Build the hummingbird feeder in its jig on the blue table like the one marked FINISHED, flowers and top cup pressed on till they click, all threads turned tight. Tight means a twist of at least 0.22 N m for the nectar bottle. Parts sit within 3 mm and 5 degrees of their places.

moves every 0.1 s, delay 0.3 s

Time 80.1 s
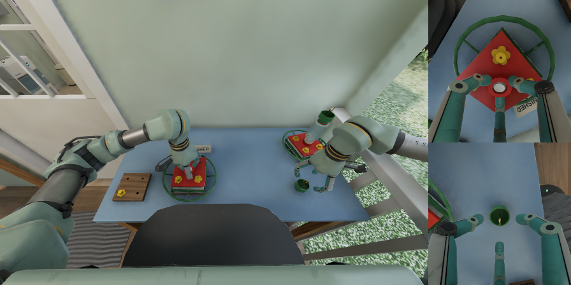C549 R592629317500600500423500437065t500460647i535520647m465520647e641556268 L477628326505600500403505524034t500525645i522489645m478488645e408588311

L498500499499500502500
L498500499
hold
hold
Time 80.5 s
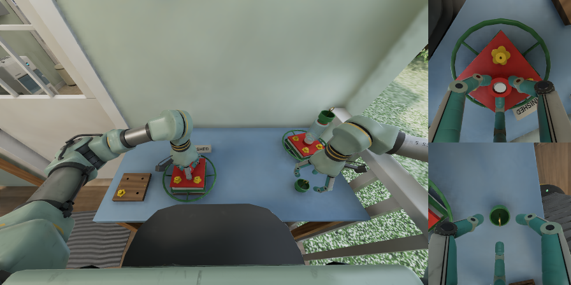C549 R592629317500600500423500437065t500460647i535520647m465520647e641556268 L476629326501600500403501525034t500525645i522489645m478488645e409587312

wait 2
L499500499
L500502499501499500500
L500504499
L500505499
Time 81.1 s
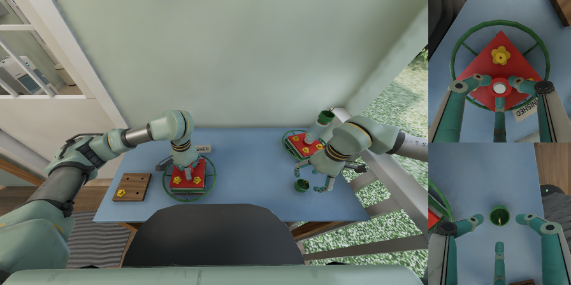C549 R592629317500600500423500437065t500460647i535520647m465520647e641556268 L476629326500600499403501525034t500525645i522489645m478488645e409587312

L499506499
L499505499
L499503499
hold
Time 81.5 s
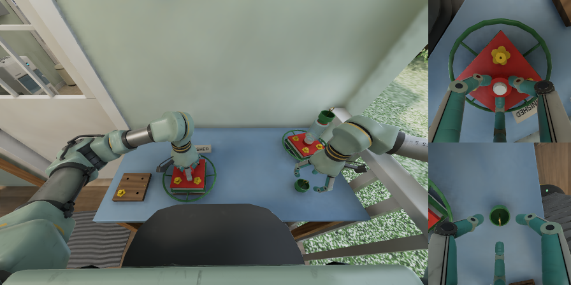C549 R592629317500600500423500437065t500460647i535520647m465520647e641556268 L476631326500600500403500524034t500525645i522489645m478488645e409589311

hold
hold
Lt500487495i484509493m515509493
Lt500499500i499500500m501500500
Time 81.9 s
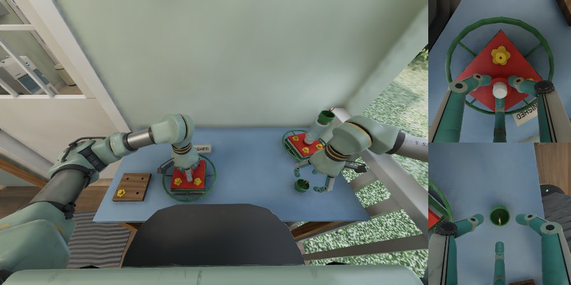C549 R592629317500600500423500437065t500460647i535520647m465520647e641556268 L476632326500600500403500524035t500526646i522488646m478488646e409590311

L499499499500500500500t500502500i501499500m499499500
Lt500503500i502499500m498499500
L499500499t500503500i503499500m497499500
Lt500502500i502499500m498499500
Li502499500m498499500
Lt500501500i502499500m498499500
L499494499
L499484499t500502500i502499500
L501470497500497500500t500494501i494502501m505502501e501474511
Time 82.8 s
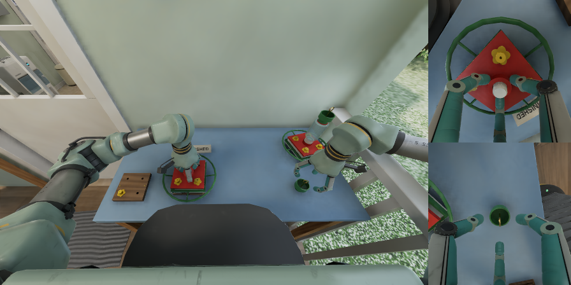C549 R592629317500600500423500437065t500460647i535520647m465520647e641556268 L476632326500600500403500524041t500529646i525487646m475486645e409590311

L504457494500491500500t500490501i491504501m508504501e504459516
L512462486500484500500t500493501i494502501m506503501e510460517
L521481476501479500500t500491497i487507495m513507495e517475515
L525504472500480500500t500498500i497501500m502501500
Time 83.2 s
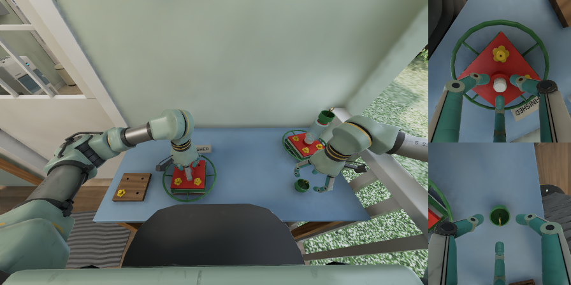C549 R592629317500600500423500437065t500460647i535520647m465520647e641556268 L476625325500600500402500521035t500525646i522488647m477487646e409583314

L521518475500484500500t500494498i492504497m507504497
L513519484500490500500t500487494i486508492m514508492
Lt500498500i498502500m502501500
Lt500505503i507497504m495497504
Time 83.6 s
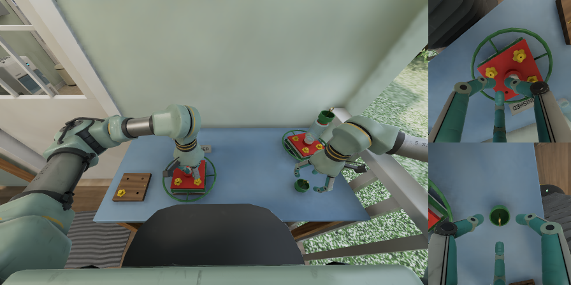C549 R592629317500600500423500437065t500460647i535520647m465520647e641556268 L483622318500600500400500500020t500518646i515491645m484491645e415577318

hold
Li507496503
L500500499
Lt500501500m499499500
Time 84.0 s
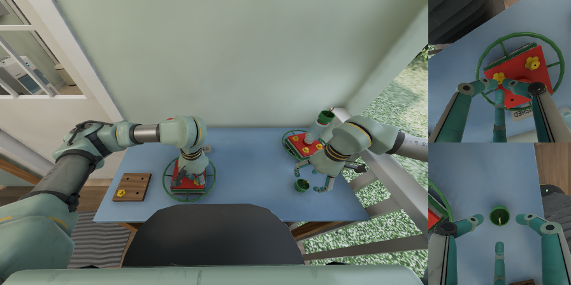C549 R592629317500600500423500437065t500460647i535520647m465520647e641556268 L485626316500600500400500495018t500518646i515492646m485492646e416579318

hold
L499504499
L499509499500500499500
L499514499
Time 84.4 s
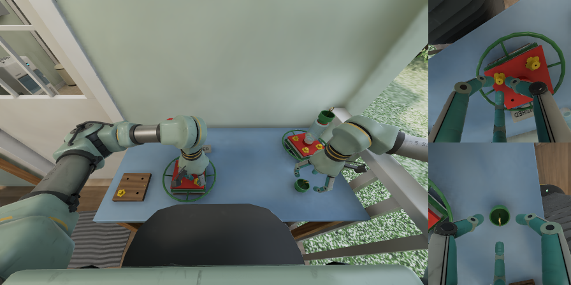C549 R592629317500600500423500437065t500460647i535520647m465520647e641556268 L485626316500600500400500495023t500520647i517491647m483490647e416579318

L499514499t500495500i496502500m504502500
L500510499500499500500i495502500m504503500
Lt500494500i495502500m504503500
Lt500494500i495503500m505503500
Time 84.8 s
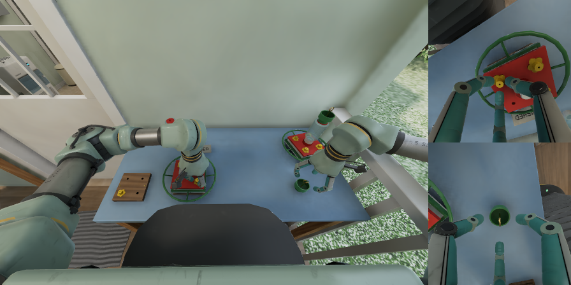C549 R592629317500600500423500437065t500460647i535520647m465520647e641556268 L485630316500600500400500495022t500519647i517491647m483490647e416583317

L499499499t500497500i495503500m502501500
Lt500498499i498501499
Lt500494497i493504496m507504496
Lt500490495i488507493m512507493
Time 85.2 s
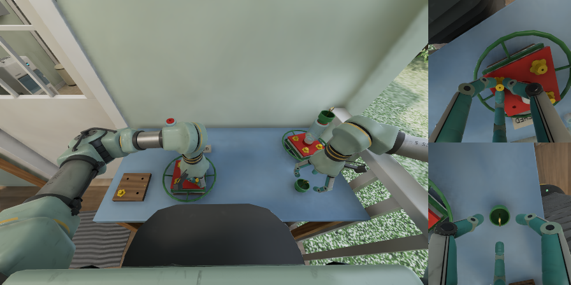C549 R592629317500600500423500437065t500460647i535520647m465520647e641556268 L485631316500600500400500495014t500514648i513493648m487492648e416584316

Lt500488494i485509491m516509491
L499501499
L499504499
L499507499
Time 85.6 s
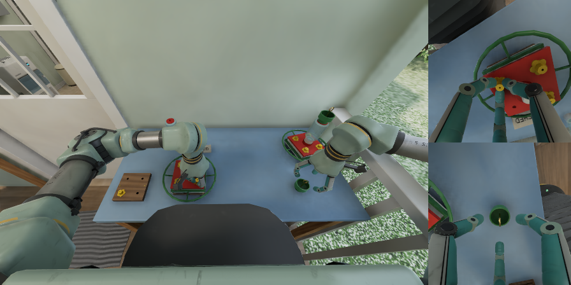C549 R592629317500600500423500437065t500460647i535520647m465520647e641556268 L485631316500600500400500495013t500514647i513492647m486493647e416584316

L498510500e500515494
L498511500e500516494
Le500515494
L499508500
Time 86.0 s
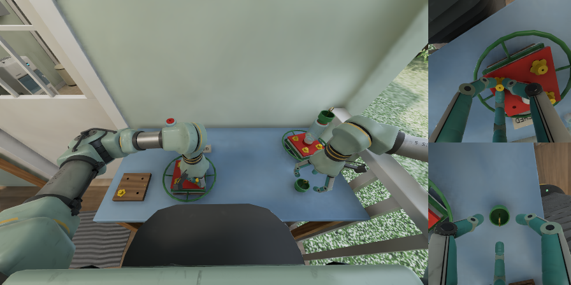C549 R592629317500600500423500437065t500460647i535520647m465520647e641556268 L485632317501600500400501495013t500514647i513493647m486493647e416585316

L499504499
L499501499
L499498499
L499496499
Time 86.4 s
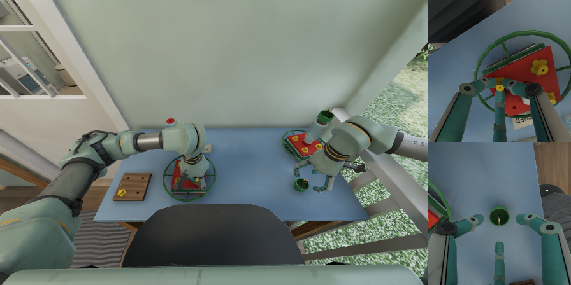C549 R592629317500600500423500437065t500460647i535520647m465520647e641556269 L485632317501600500400501495013t500514647i513493647m486493647e416587316

hold
hold
hold
hold
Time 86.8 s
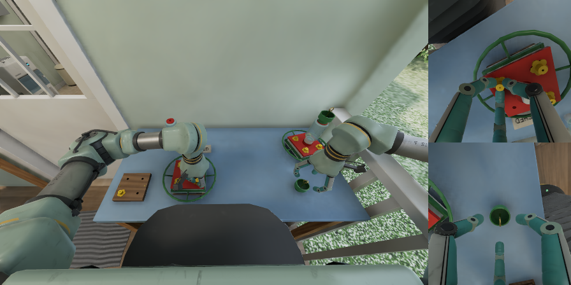C549 R592629317500600500423500437065t500460647i535520647m465520647e641556268 L485631316500600500400500495013t500514647i513493647m486493647e416585316

hold
L499500499
L499502499m515508491
Lt500492496i490506494m511506494
Lt500500498i498501497m503501497
Lt500505500i504498499m497497499
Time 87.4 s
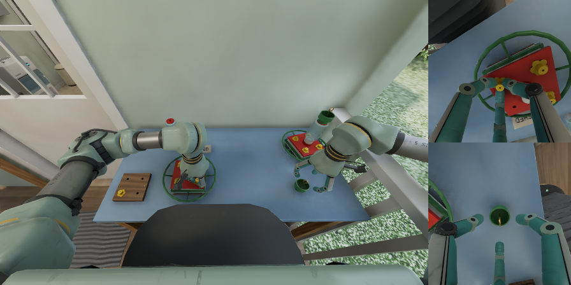C549 R592629317500600500423500437065t500460647i535520647m465520647e641556268 L485631316500600500400500495013t500514647i512492647m486493648e416585316

Lt500506500i505497500m496497500
Lt500506500i505497500m496497500
Lt500503500i503499500
Li501500500m499499500
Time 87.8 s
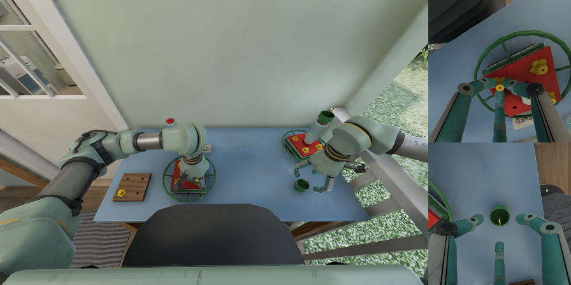C549 R592629317500600500423500437065t500460647i535520647m465520647e641556268 L485632316500600500400500495016t500516646i514492646m486492646e416586316

L499497499t500499500
L499489499
L496479499
L483469498500501499500
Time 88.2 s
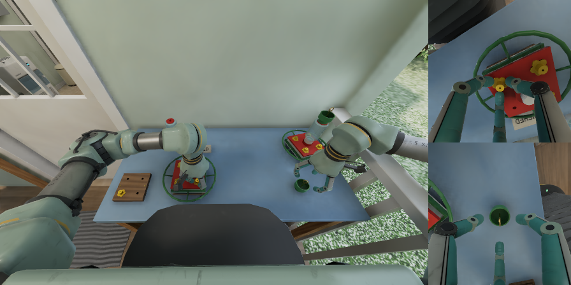C549 R592629317500600500423500437065t500460647i535520647m465520647e641556268 L485632316500600500400500495025t500520646i518490646m482490646e416586316

L467466496
L449474495500502500500e451480483
L438485493500502500500e442492471
L432498493500503500500e438504460
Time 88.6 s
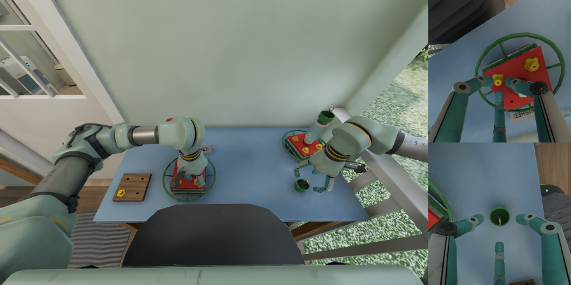C549 R592629317500600500423500437065t500460647i535520647m465520647e640556268 L481624316501600500400501495024t500520646i517490646m482490647e411578316

L430505493e439508452
L431510494500503501500e441511447
L431513493e446512442
L432516493500503501500
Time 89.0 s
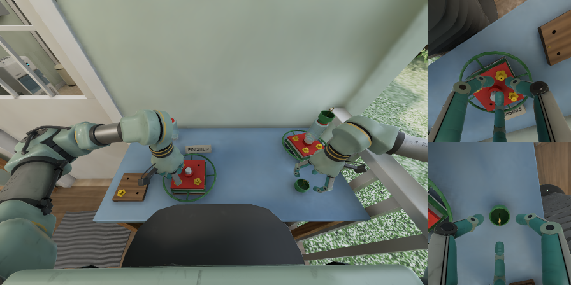C549 R592629317500600500423500437065t500460647i535520647m465520647e641556268 L461621314501600500400501498024t500520646i517490646m482490647e392577305

L432518493
L433521494500503500500
L433522494
L435523494500503500500
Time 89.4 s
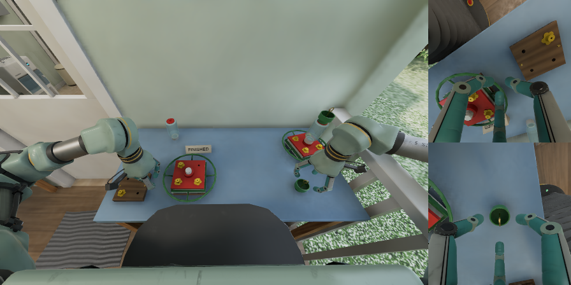C549 R592629317500600500423500437065t500460647i535520647m465520647e641556268 L438626313501600500400501501024t500520646i517490646m482490647e374580285

L440523494
L452521495500502501500e485496461
L465518496
L480511498
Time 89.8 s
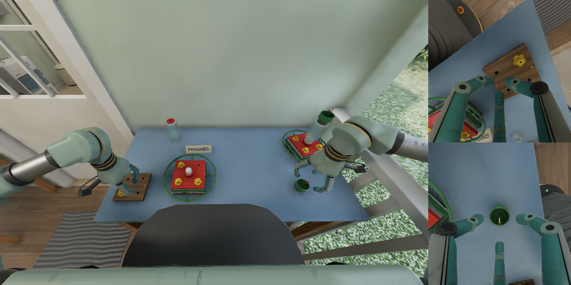C549 R592629317500600500423500437065t500460647i535520647m465520647e641556268 L417634311501600500400501503024t500520646i517490646m482490647e364579265

hold
hold
hold
hold
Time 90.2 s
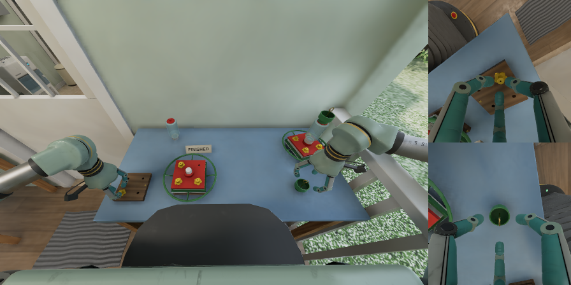C549 R592629317500600500423500437065t500460647i535520647m465520647e641556268 L408639311500600500400501504024t500520646i517490646m482490647e361578258

hold
hold
L501499499
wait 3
L501504499
L501509498501501500500
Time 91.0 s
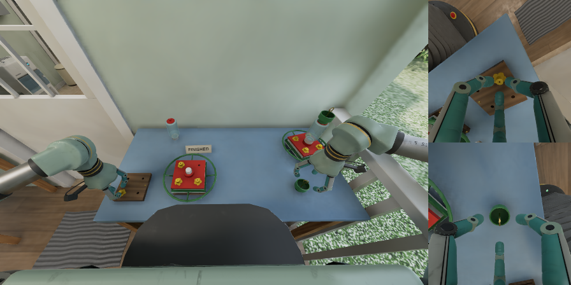C549 R592629317500600500423500437065t500460647i535520647m465520647e641556268 L408639310500600500400500504024t500520646i517490646m482490647e361578258

L501513498
L500513499t500497500i497502500m503502500
L500509499500500500500t500496500i496502500m504503500
Lt500496500i496502500m504503500
L500501499500499500500t500496500i496502500m504503500
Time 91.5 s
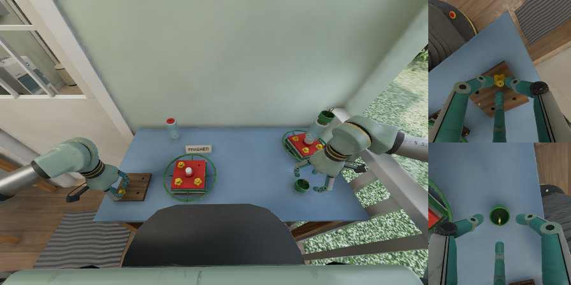C549 R592629317500600500423500437065t500460647i535520647m465520647e641556268 L408642310500600500400500505024t500520646i517490646m482490647e362580257

Lt500496500i496502500m505502500
Lt500498500i496502500m505502500
Lt500498499i496502498m504502498
Lt500494497i491505495m509505495
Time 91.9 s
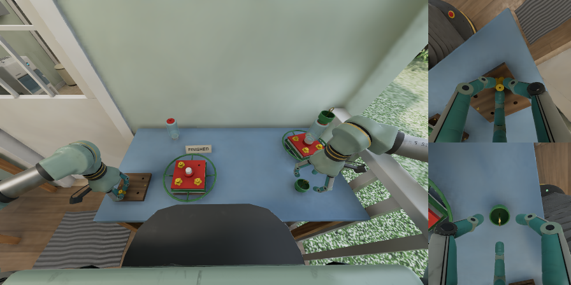C549 R592629317500600500423500437065t500460647i535520647m465520647e641556268 L408644310500600500400500505015t500515646i513492647m487493647e362581257

Lt500490495i486508491m514508491
Lt500490495
L499497499
L499489499
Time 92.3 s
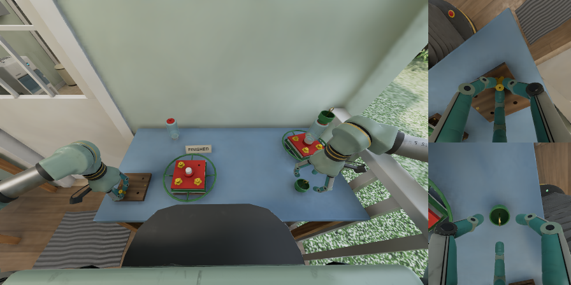C549 R592629317500600500423500437065t500460647i535520647m465520647e641556268 L408644310500600500400500504013t500514646i513493647m487493647e362581257

L502479500
L514469507500500499500
L528465514
L542465522
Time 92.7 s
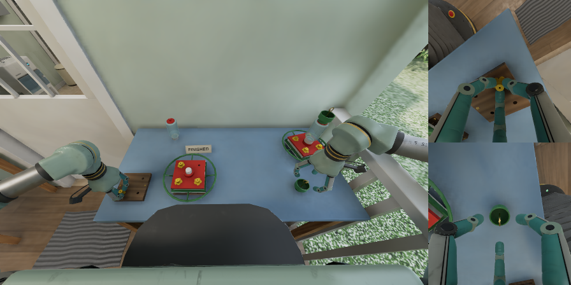C549 R592629317500600500423500437065t500460647i535520647m465520647e641556268 L408643310500600500400500504013t500514646i513492647m487493647e362579257

L550468527
L555472529500501500500
L557475529
L558478528500501499500
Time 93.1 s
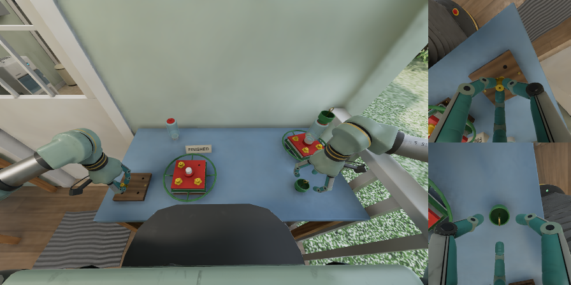C549 R592629317500600500423500437065t500460647i535520647m465520647e641556269 L417632315501600500400501504013t500514646i513492647m487493647e366580270

L559480527
L560482526e547495556
L561484526e551496553
L562487525500500499500
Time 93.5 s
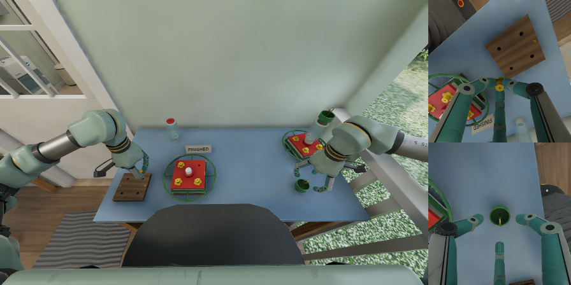C549 R592629317500600500423500437065t500460647i535520647m465520647e641556268 L436624325502600500400502505013t500514646i513492647m487493647e378579291

L563490523
L564494519
L564499515e558503533
L561509507501501499500
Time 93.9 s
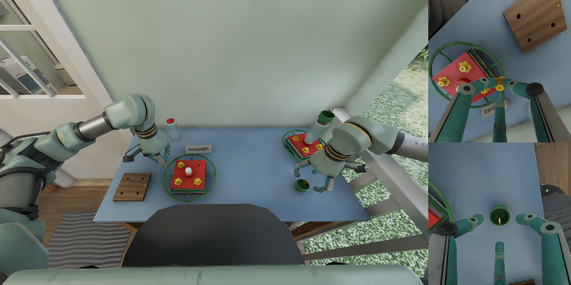C549 R592629317500600500423500437065t500460647i535520647m465520647e641556268 L456620334502600500400502505013t500514646i513492647m487493647e395577307

L554518498
L539523490
L524521487500500498500
L510514490
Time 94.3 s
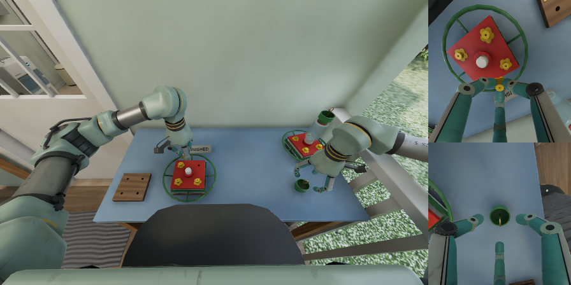C549 R592629317500600500423500437065t500460647i535520647m465520647e641556268 L477620339502600499400502506013t500514646i513492647m487493647e413579317

hold
hold
hold
hold
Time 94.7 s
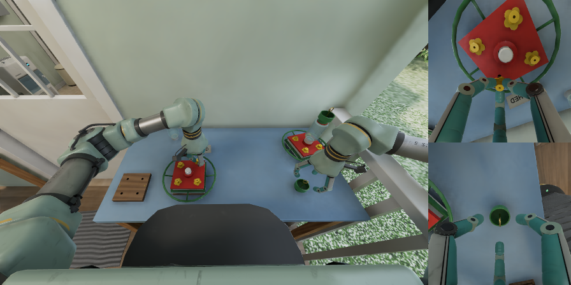C549 R592629317500600500423500437065t500460647i535520647m465520647e641556268 L485627335504600499400504506013t500514646i513492647m487493647e417584317

hold
hold
L497499499
hold
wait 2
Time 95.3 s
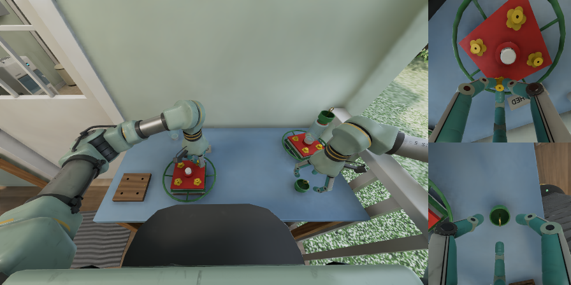C549 R592629317500600500423500437065t500460647i535520647m465520647e641556268 L485628335504600499400504506013t500514646i513492647m487493647e417584317

hold
L499500498
L498501498501501498500
L498502498
L498503499
L499505499
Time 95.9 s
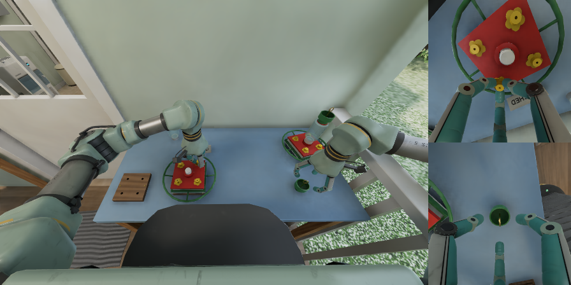C549 R592629317500600500423500437065t500460647i535520647m465520647e641556268 L485628335504600499400504506013t500514646i513492647m487493647e417585316

L499507499
L500506498
hold
hold
